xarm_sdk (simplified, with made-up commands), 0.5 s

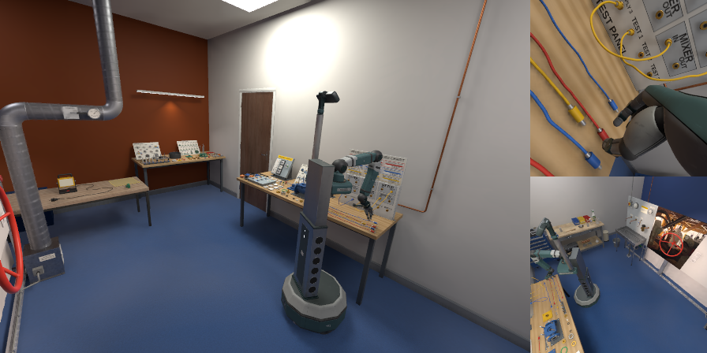R 463 33 858, 15 -30 -94, 86 50 -2, 14, tips 15 26 124, 15 67 125, 6 44 74. Base. Camera -883 -1442 1711, 24 93 -28, 97 -23 5
arm.set_servo_cartesian([462.5, 32.9, 858.4, -178.7, 19.8, 120.6])
arm.set_gripper_position(123)
arm.move_thumb(15.1, 26.4, 124.3)
arm.move_index(15.4, 67.0, 125.4)
arm.move_middle(5.8, 43.5, 74.3)
base.move(0.0, 0.0, 0.0)

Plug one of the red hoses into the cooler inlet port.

arm.set_servo_cartesian([462.6, 31.3, 826.8, -178.7, 20.0, 120.5])
arm.set_gripper_position(126)
arm.move_thumb(15.0, 26.5, 124.3)
arm.move_index(15.4, 67.2, 125.4)
arm.move_middle(5.7, 43.7, 74.6)
